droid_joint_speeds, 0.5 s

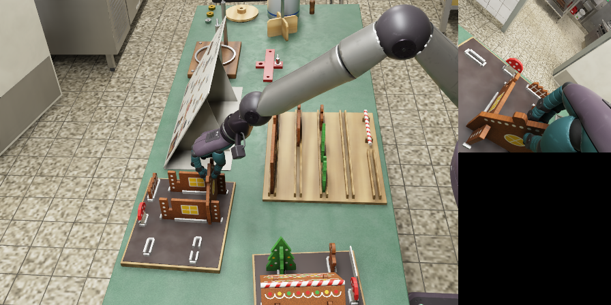R joints -5 49 -12 79 17 14 -14, 721 -33 133, 3 -8 -100, 100 -5 4, 3, tips 15 37 124, 24 54 126, 6 55 125, -10 43 56, -22 42 51. Torso joints 752. Base. Camera 521 968 1058, 11 -76 -64, -99 -10 -6

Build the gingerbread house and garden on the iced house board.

[0.01, 0.02, 0.01, 0.00, 0.00, -0.02, 0.00, 1.00, -0.004, -0.025, 0.007, 0.005, 0.015, 0.005, 0.000, 0.012, 0.004, 0.000, 0.000, 0.000, 0.000, 0.000, 0.000, 0.000, 0.000, 0.000, 0.000]
